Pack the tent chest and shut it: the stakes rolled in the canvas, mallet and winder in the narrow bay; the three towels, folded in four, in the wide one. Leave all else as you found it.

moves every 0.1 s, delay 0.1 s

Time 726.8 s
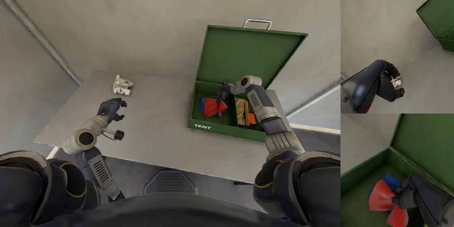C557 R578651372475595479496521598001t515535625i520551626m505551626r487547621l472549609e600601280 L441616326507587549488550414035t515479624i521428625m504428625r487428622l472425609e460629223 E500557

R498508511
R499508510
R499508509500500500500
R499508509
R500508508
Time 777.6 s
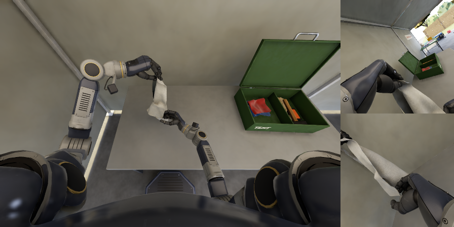C557 R487643332400500503503500600027t515527624i521569625m504569625r488567621l473569609e549632229 L486583348560576524429565472000t515459625i525450626m504451626r488453622l472451609e408611279 E500557

R499499500t500501500i500500501m500499500r500498500l500498500
R500500501t500503500i500497500m500497500r500497500l500497500
R501500501t500504499i500498500m500499500r500496500l500496500
R501499501t501508499i500495499m500498500r500497500l500497500
R501499501t500503500i500495500m500496500
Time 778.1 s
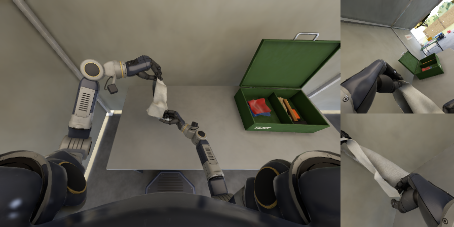C557 R487643333400500503503500600021t515530624i521566625m504567625r488564621l473566609e549632230 L486583348560576524429565472000t515459625i525450626m504451626r488453622l472451609e408611279 E500557

R500499501t500502501r500496500l500496500
R500500501t499501501i500496500m500496500r500497500
R501500501t500503500i500495500m500495500r500495500l500495500
R501499501t500504500r500497500l500497500
Rt500504500i500495500m500495500r500496500l500496500
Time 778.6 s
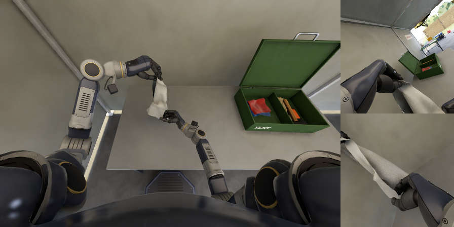C557 R487643334400500503503500600010t515534624i521559625m504560625r488559621l472560609e550632231 L486583348560576524429565472000t515459625i525450626m504451626r488453622l472451609e408611279 E500557

R500499500t500502500i500498500m500498500r500497500l500497500
R501500501t500504499i500497499r500495500l500495500
Rt500503500i500497500m500497500r500497500
Rt500504500i500496500m500495500r500495500l500494500
R500499499i500496500r500495500l500494500
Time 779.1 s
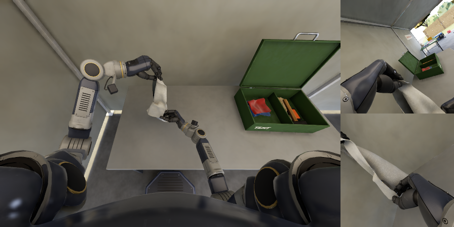C557 R487643335400500503503500600002t515539624i521555625m504557625r488554621l472555610e550632232 L486583348560576524429565472000t515459625i525450626m504451626r488453622l472451609e408611279 E500557

Rt500504500i500495500m500495500r500495500l500494500
Rt500505500i500494499m500495500r500496500
Rt500506500i500493499m500495500
Rt500507499m500495499
Rt501511496i499493497m500497498r500499500
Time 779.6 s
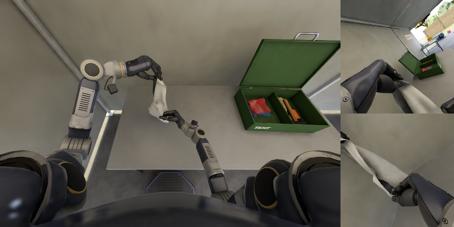C557 R487643335400500503503500600000t514539626i522551626m504550626r488547622l472549610e550632232 L486583348560576524429565472000t515459625i525450626m504451626r488453622l472451609e408611279 E500557

Rt502519493i498490496m500495497
Rt503525491i498488495m501493497
hold
Rm501494497
hold
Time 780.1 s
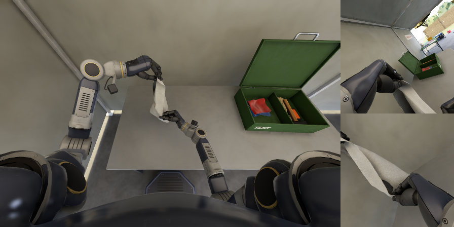C557 R487643335400500503503500600000t514541626i522549625m504550626r488547622l472548610e550632232 L486583348560576524429565472000t515459625i525450626m504451626r488453622l472451609e408611279 E500557

hold
hold
hold
hold
hold
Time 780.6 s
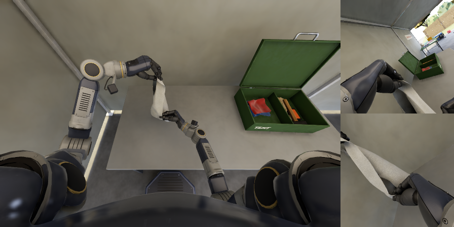C557 R487643335400500503503500600000t514541626i522549625m504550626r488547622l472548610e550632232 L486583348560576524429565472000t515459625i525450626m504451626r488453622l472451609e408611279 E500557

hold
hold
hold
hold
hold
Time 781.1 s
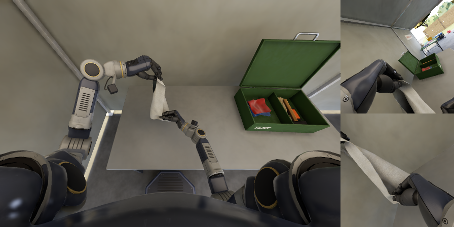C557 R487643335400500503503500600000t514541626i522549625m504550626r488547622l472548610e550632232 L486583348560576524429565472000t515459625i525450626m504451626r488453622l472451609e408611279 E500557

hold
hold
hold
hold
hold
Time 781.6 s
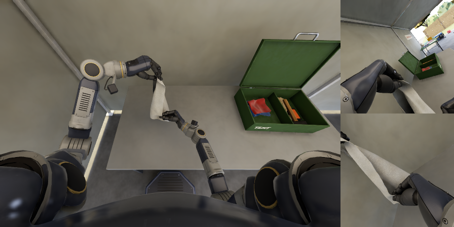C557 R487643335400500503503500600000t514541626i522549625m504550626r488547622l472548610e550632232 L486583348560576524429565472000t515459625i525450626m504451626r488453622l472451609e408611279 E500557

hold
hold
hold
hold
hold
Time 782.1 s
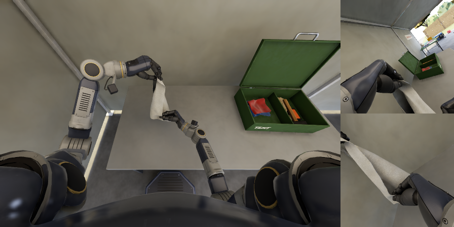C557 R487643335400500503503500600000t514541626i522549625m504550626r488547622l472548610e550632232 L486583348560576524429565472000t515459625i525450626m504451626r488453622l472451609e408611279 E500557

hold
hold
hold
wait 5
R504498501501499498500 L499498498499499500500
R507496504502499495500 L498497497499497500500
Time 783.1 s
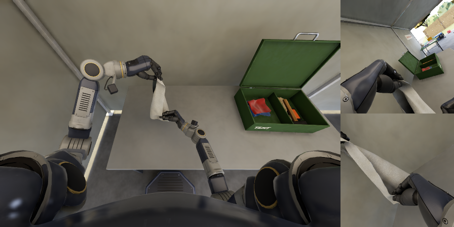C557 R487643335400501503503500600000t514541625i522549625m504550626r488547622l472548610e550632232 L486583348560576524430565471000t515459625i525450626m504451626r488453622l472451609e408611279 E500557

R510494506503498493500 L497496496499496500500
R511493506504497492500 L496496495498496499500
R512492507504497491500 L495496494497495498500
R513491508505498490500 L495496494497494498500
R513491508505498490500 L494496494498494499500
